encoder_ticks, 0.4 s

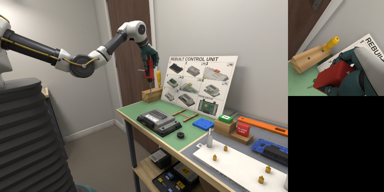R joints 52 10 72 17 -89 -19, 654 -284 248, 1 -4 -100, 96 30 -1, 35, tips 18 22 124, 27 71 126, 4 72 126, -13 62 122, -28 65 109. Torso joints 442. Base. Camera 69 -874 356, 63 71 -32, 72 -68 -9
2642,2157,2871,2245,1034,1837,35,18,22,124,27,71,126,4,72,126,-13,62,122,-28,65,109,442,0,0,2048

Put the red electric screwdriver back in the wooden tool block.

2728,2039,2705,2005,1132,2053,20,23,73,97,20,41,115,5,52,118,-12,56,119,-28,65,109,442,0,0,2048
